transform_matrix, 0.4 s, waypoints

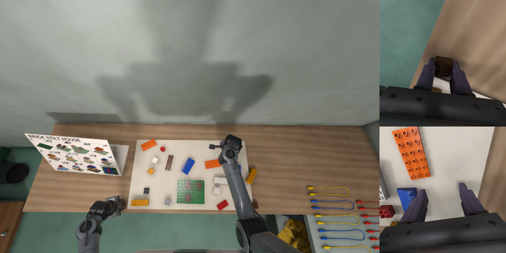R 408 -203 871, 0 0 -100, 99 17 0, 61. L 123 386 819, 0 0 -100, 96 27 0, 31. Base. Head 0 68. Camera 217 0 1766, 37 0 -93, 0 -100 0
right matrix: -0.168 0.986 -0.004 0.408 0.986 0.168 0.001 -0.203 0.002 -0.004 -1.000 0.871; gripper: 0.061
left matrix: -0.266 0.964 0.001 0.123 0.964 0.266 0.001 0.386 0.000 0.001 -1.000 0.819; gripper: 0.031
base: 0.000 0.000 0.000
head: -0.001 1.187

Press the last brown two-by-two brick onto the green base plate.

right matrix: -0.168 0.986 -0.005 0.408 0.986 0.168 0.001 -0.203 0.002 -0.004 -1.000 0.871
left matrix: -0.267 0.964 0.001 0.123 0.964 0.267 0.001 0.386 0.001 0.002 -1.000 0.831; gripper: 0.000
head: 0.000 1.187
